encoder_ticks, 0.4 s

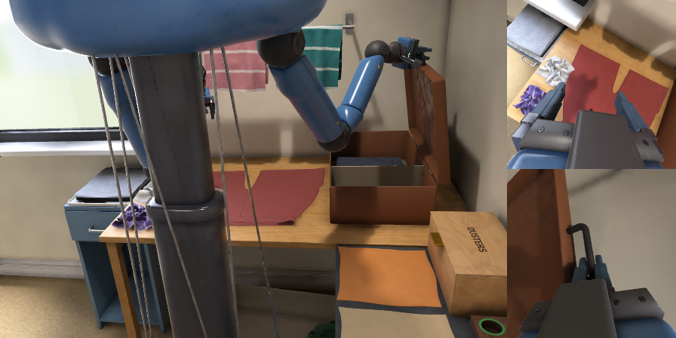R joints 33 31 105 -21 -56 -68, 607 -642 1267, 62 -77 -15, -1 -19 98, 16. L joints -23 10 136 -27 -114 25, 489 145 1106, 57 21 -80, 34 -94 0, 94. Torso joints 728. Base. Camera -977 -334 1516, 91 18 -38, 16 -98 -8
2429,2397,3240,1810,1408,1274,16,1790,2161,3597,1743,747,2329,94,728,0,0,2048

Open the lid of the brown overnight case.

2446,2401,3217,1827,1426,1270,15,1786,2163,3595,1739,745,2329,94,727,0,0,2048
